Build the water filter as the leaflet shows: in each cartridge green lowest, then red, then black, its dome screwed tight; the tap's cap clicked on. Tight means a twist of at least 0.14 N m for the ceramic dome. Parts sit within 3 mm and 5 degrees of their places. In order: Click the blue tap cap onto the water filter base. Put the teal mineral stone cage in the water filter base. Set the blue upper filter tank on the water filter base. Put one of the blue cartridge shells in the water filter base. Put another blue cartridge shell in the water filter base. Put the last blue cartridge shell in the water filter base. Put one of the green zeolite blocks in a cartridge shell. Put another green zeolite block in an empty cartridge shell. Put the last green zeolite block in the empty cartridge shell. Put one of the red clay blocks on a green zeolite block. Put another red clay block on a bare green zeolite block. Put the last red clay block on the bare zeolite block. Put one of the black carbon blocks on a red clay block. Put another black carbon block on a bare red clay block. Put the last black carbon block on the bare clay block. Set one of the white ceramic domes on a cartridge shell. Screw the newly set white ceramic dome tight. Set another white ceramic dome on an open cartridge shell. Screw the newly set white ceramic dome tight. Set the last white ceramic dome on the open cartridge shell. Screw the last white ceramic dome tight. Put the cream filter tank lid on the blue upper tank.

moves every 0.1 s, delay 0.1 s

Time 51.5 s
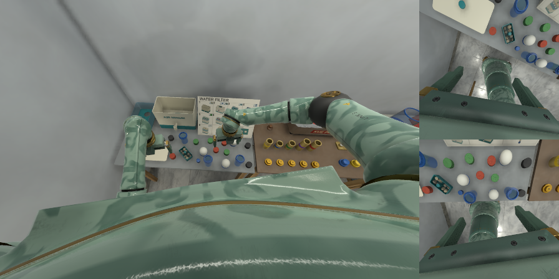C562 R523664331501600499599500516110e581570312 L441652312500600499599500516110e445609241 E492562

hold
L501499501
L504495507502501500500
L509488517506503499500e494499508
L515480527509505499500e488497513
L521472534512507499500e484495519
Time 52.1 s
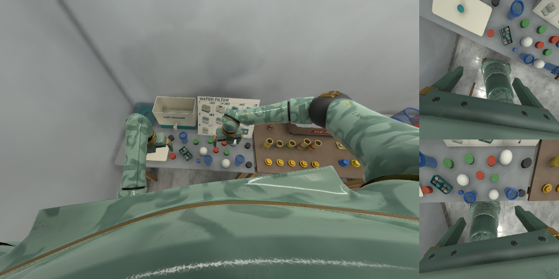C562 R523664332501600499599500516110e580570312 L442650315500600503599500514110e444609243 E492562

L529465539514509498500e481493524
L535460539515511497500e478490528
L541457536515513497500e475486531
L545459529514514497500e472482532
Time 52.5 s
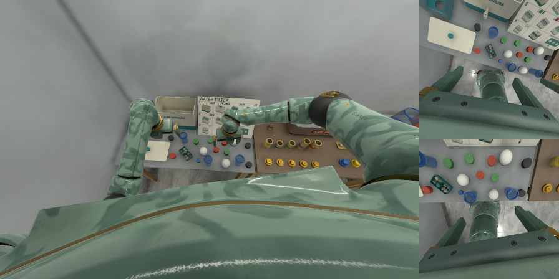C562 R523664331501600499599500516110e580570312 L453637331503598521600496501110e437606252 E492562

L546463519512516497500e468479533
R500499499 L544470507509516497500e466475533
L538479496506516498500e465470531
L528491486501514500500e464466529
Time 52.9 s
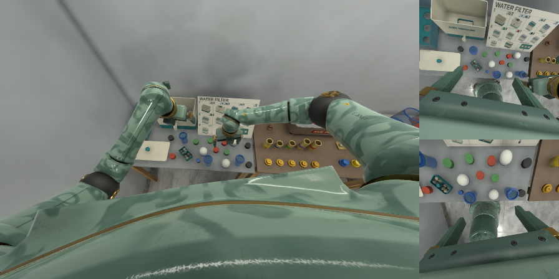C562 R523664331501600499599500516110e580570312 L472622340512592536598495479110e425597266 E492562

L515501479497512502500e464463526
L501511474494509503500e464461522
L488516471491505504500e465460517
L477520469488501505500e468460512
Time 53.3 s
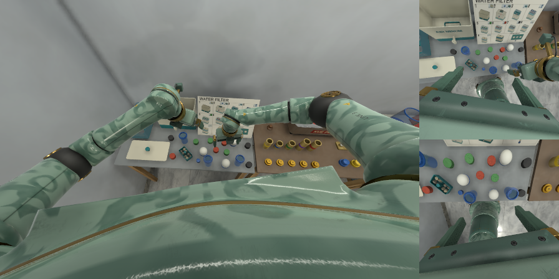C562 R523664331501600499599500516110e580570312 L479621333516593532593497463110e410582277 E492562

L468520469487498505500e470461508
L463519470487495505500e472463504
L461517471487493505500e476466502
L462513474488492505500e480470500
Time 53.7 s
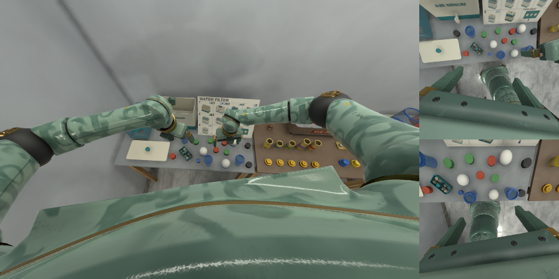C562 R523664331501600499599500516110e581570312 L467630320508598517594498466110e398567280 E492562

L466510478490491504500e483475498
L472507482492492504500e487480498
L478504486494494503500e491485498
L486502490496496502500e494491498
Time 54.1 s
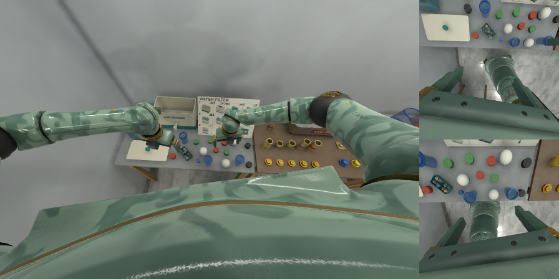C562 R523664331501600499599500516110e581570312 L453634311502600504597499477110e390556279 E492562

L493501495e497496499
hold
hold
hold
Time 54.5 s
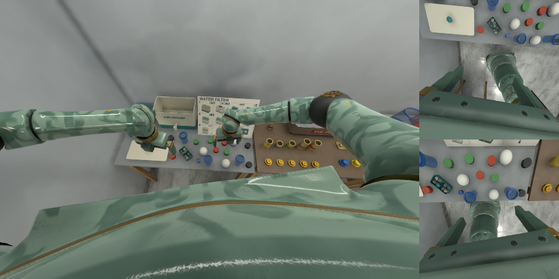C562 R523664331501600499599500516110e581570312 L449635308500600500598500481110e389554279 E492562

R500486500
R500470500
R501454500
R503445499
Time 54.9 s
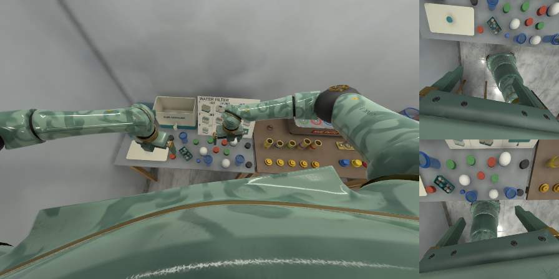C562 R523656332500600500599500516110e583566313 L449635308500600500598500481110e389554279 E492562

R507438500
R513438501
R522440502
R530444503
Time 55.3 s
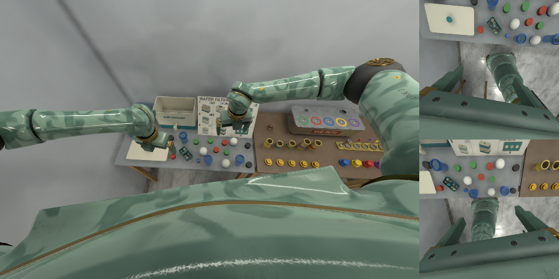C562 R527631332500600500599500516110e591552316 L449635308500600500598500481110e389554279 E492562

R538448504
R544453505
R548456506
R549457507
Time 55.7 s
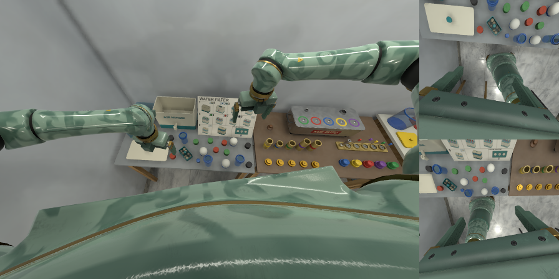C562 R543610335500600500599500516110e606537310 L449635308500600500598500481110e389554279 E492562

R547460506
R543464505
R535470505
R525478504
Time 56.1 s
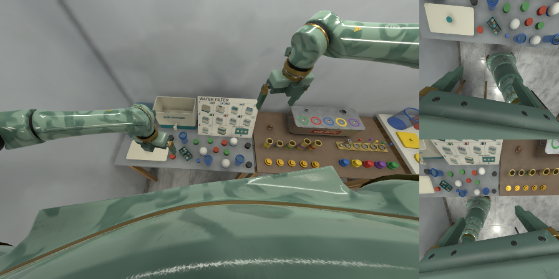C562 R561594338500600500599500516110e619529299 L449635308500600500598500481110e389554279 E492562

R514488502
hold
hold
hold
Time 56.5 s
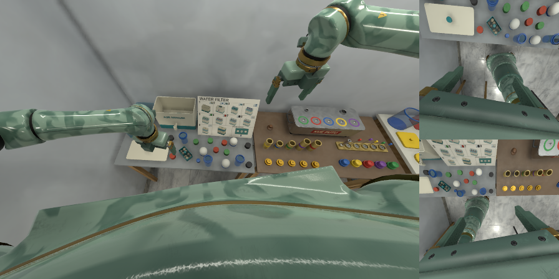C562 R566590338500600499599500516110e623527295 L449635308500600500598500481110e389554279 E492562

R500501500 L500501500
R501503500e499507501 L500503499
R501507500e500511500 L500507499
R500511499e500514500 L500511500
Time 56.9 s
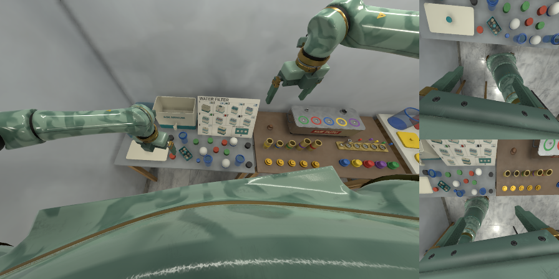C562 R566590338500600499599500516110e623526295 L449635308500600500598500481110e389553279 E492562

R500514500e500517500 L500514500e500515499
R500518500e500521500 L500518499e500520499
R500522499e500524500 L500522499e500524499
R500525499e500526500 L500525500e500526499
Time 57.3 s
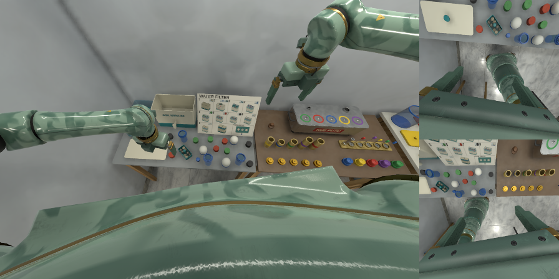C562 R566590338500600499599500516110e623527295 L450635308500600500598500481110e389553278 E492562

R500526500e500525501 L500526500e501525499
R500522500e500521501 L500522500e500522500
R500521500e500522500 L500521500e499521500
R500521499e500523500 L500520500e499522500
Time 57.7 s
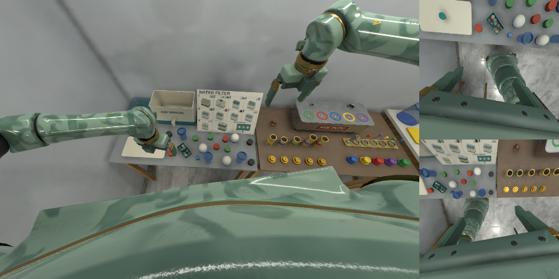C562 R566592338500600499599500516110e623528294 L450637308500600500598500481110e389555278 E492562

R500521499e500523501 L500521499e499522500
R500521499e500522501 L500521499e499522500
R500521500e500522501 L500521500e499522500
R500521500e500522501 L500521500e500522500
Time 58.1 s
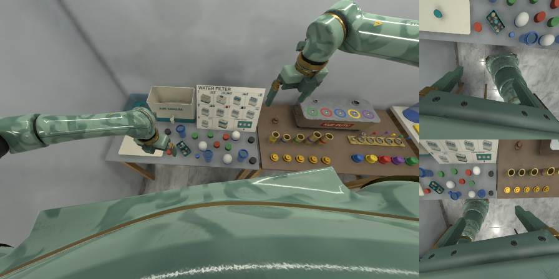C562 R566592337500600499599500516110e623529294 L450637307500600500598500481110e389555277 E492562

R500519500e500520501 L500519500e499520501
R499520499e500522501 L500520500e499521501
R499520499e500523501 L500521499e499522501
R500522500e500523501 L500522499e499523501
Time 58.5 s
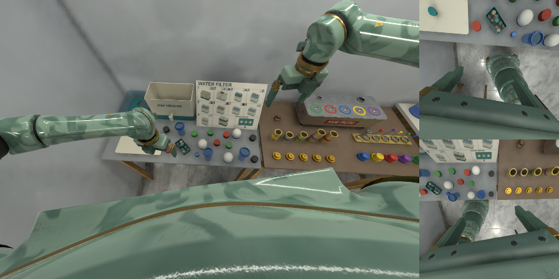C562 R566592337500600499599500516110e624529294 L450637307500600500598500481110e389556277 E492562

R501521500e500523501 L500521500e499523501
R500521500e501523501 L500521500e499522501
R500520499e500522501 L500520499e499521501
R500520500e500521501 L500520499e499521501
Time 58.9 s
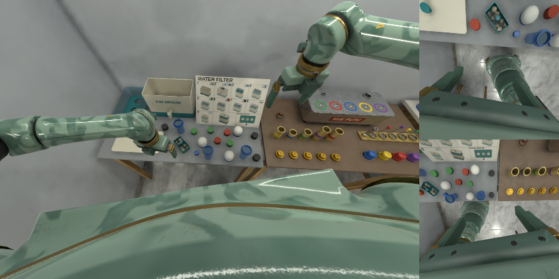C562 R567592336500600499599500516110e624530293 L450637305500600500598500481110e389556276 E492562

R500519500e501521501 L500519500e499521501
R500519499e501521501 L500520500e499521501
R500520499e501520501 L500520500e499521501
R500520500e500520502 L500519499e499520502
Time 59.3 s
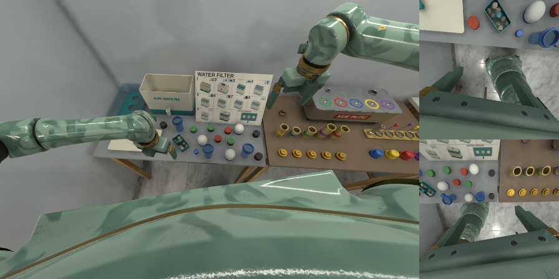C562 R567592334500600499599500516110e625531292 L450637304500600500598500481110e388557275 E492562

R500519500e500521502 L499519499e498520502
R500519499e501522502 L499520500e498522502
R500522499e501524502 L500522500e499525502
R500522500e501524502 L501522500e499524502
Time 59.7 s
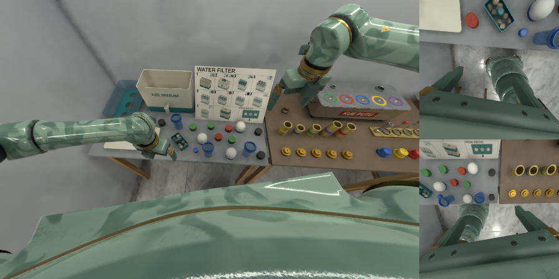C562 R567592333500600499599500516110e625530291 L450637302500600500598500481110e388557274 E492562

R500520500e501523502 L500520500e499522502
R500519500e501521502 L500519499e498521502
R500519499e501522502 L500519499e498521503
R500521499e501523502 L500522500e498523503
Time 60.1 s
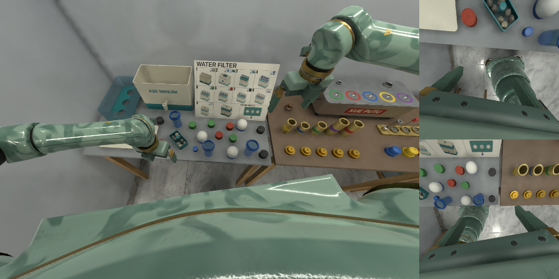C562 R567592331500600499599500516110e626531289 L451637300500600500598500481110e388558273 E492562

R500522500e501524502 L500522500e498524503
R500522500e501524502 L500521500e498525503
R500519499e501524502 L500518500e497523503
R500515499e501523502 L500515500e497521504
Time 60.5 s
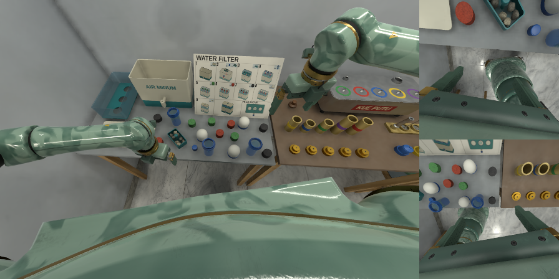C562 R568591328500600499599500516110e627532287 L451636298500600500598500481110e387558272 E492562

R500511499e501518502 L500511500e497516503
R501507500e501511501 L500508500e499510502
R500503500e500505500 Le500505500
hold
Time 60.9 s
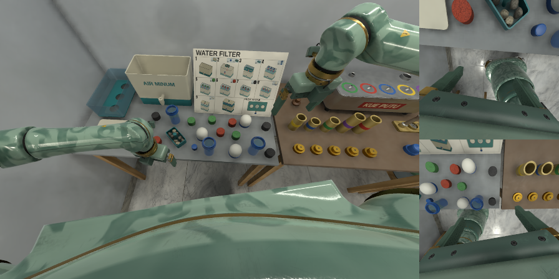C563 R568589326500600499599500516110e628533285 L452634296500600500598500481110e387559271 E492562

hold
hold
E504498
E524490
L500500499 E554477
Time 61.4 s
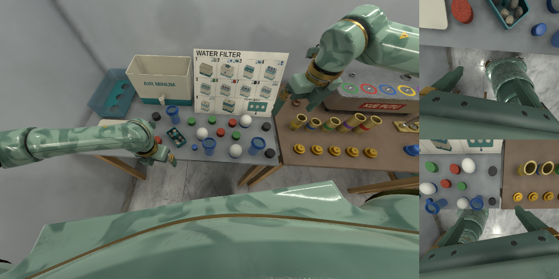C562 R569590325500600499599500515110e628534285 L452635296500600500598500480110e387559271 E492562

E586463
E604455
E603456
E579466
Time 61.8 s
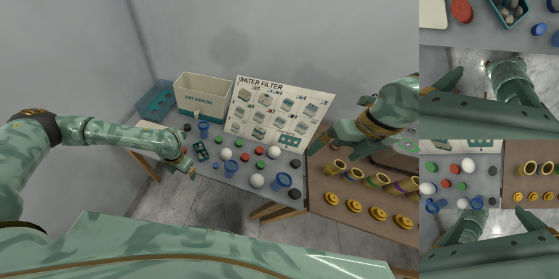C554 R596592295500600499598500481110e638536238 L476637306500600500586500449110e406562305 E511553

hold
hold
hold
hold
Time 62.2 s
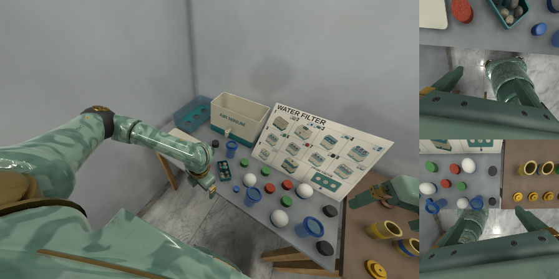C549 R607594273500600499592500461110e637538207 L492639309500600500573500432110e424564322 E524548

hold
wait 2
L513500501500505499460
L528500502500512497460
L537500503501522495460
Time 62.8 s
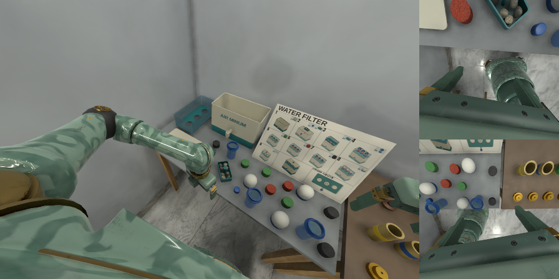C549 R607594273500600499592500461110e637538207 L494639309500600500571500430110e426564323 E524548

L539500503502530494464
L538500502502534493500
L536501502502535492500
L535502502501535492500
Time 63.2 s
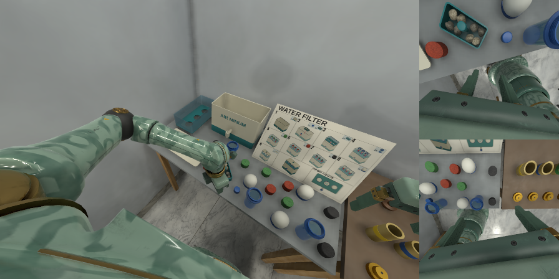C549 R607594273500600499592500461110e636538207 L510639311508600500539497408044e437567324 E524548

L535505502501535492500
L535508501502535492500
L533513501502534492500
L523518501502526494500
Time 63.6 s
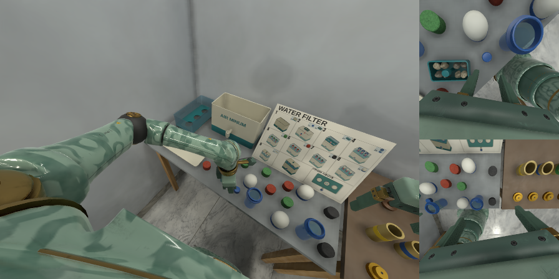C549 R607594273500600499592500461110e636538207 L525642312518598495489497401044e445570323 E524548

L512521500501518495500
L504515499501509497500
hold
L499500500
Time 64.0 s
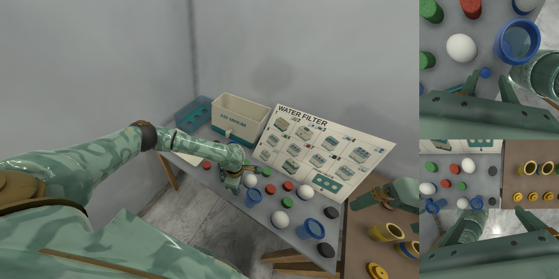C549 R607594273500600499592500461110e636538207 L531649312522597490461499408044e450575321 E524548

L499500500500500500500
hold
hold
L500508503
L501517506
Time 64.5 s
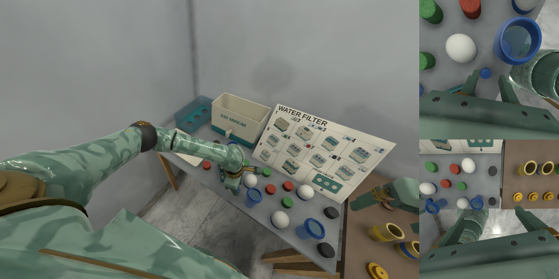C549 R607594273500600499592500461110e636538207 L531649312522597491461500408044e450575321 E524548

L501520505
L500517502
L500510500
hold
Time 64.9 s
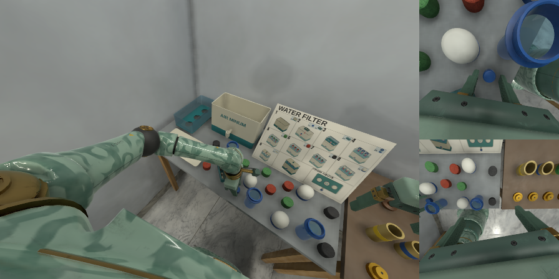C549 R607594273500600499592500461110e636538207 L532656314522597490461500408044e451579319 E524548

hold
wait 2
L500500500500500500460
L500500500500500500460
L500499500500500500460
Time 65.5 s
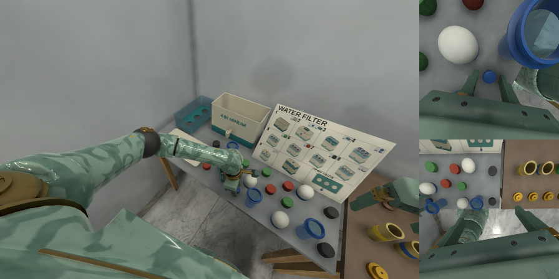C549 R607594273500600499592500461110e636538207 L532657314522597491461500408040e451579318 E524548

hold
L500497500
L499486500500496500500
L499471501500491500500
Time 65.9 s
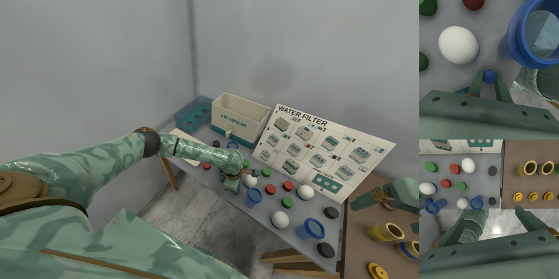C549 R607594273500600499592500461110e636538207 L532657314522597491461500408027e451579318 E524548

L494456505500483500500
L488448510499474500500
L476451520499468500500
L465461529499465501500
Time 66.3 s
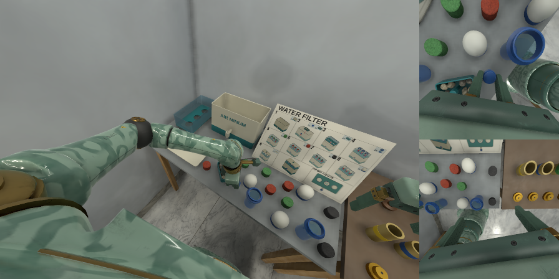C549 R607594273500600499592500461110e636538207 L529641316524597496484500401027e445571323 E524548

L458474535499463500500
L455484537500462500500
L454491537500462500500
L453494538500463501500
